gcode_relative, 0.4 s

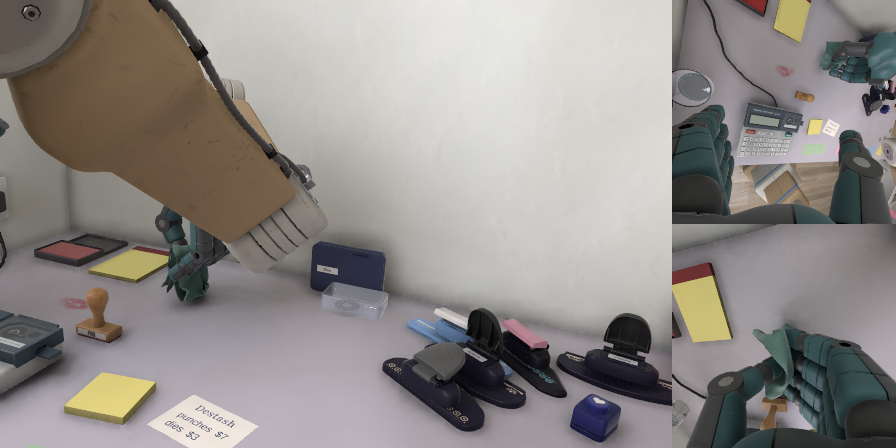R 595 -460 82, 15 11 -98, -77 -61 -19, 0, tips 0 -12 176, 43 9 182, 14 9 182, -14 9 182, -43 9 182. L 598 -119 270, -15 -40 -90, -40 -81 42, 156, tips 0 97 180, 43 -93 183, 14 -93 183, -14 -93 183, -43 -93 183. Camera -293 -282 426, 86 -43 -29, -43 -90 7

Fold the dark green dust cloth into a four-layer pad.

T1 G91 G1 X2.5 Y3.7 Z11.7 A13.9 B-16.6 C-2.0 S0.0
T2 G91 G1 X-0.1 Y-0.2 Z0.1
